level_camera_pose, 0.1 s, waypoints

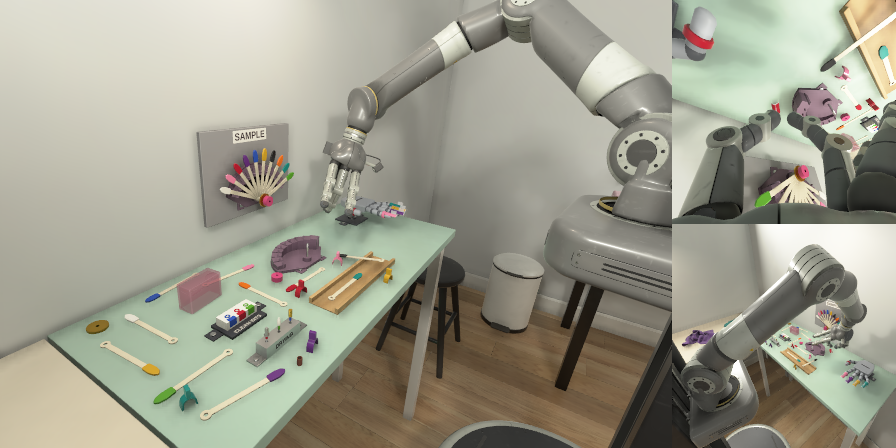R -1 313 932, -30 93 -21, 12 -18 -98, 8, tips 0 -17 176, 30 125 157, 0 14 178, -30 123 159. Camera 423, 2 37 93, 100 -6 0
R500578483470593479512482402008t500500500i500500500m500500500r500500500

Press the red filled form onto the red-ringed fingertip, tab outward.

R484585482466588468532479408009m500501500r500502498
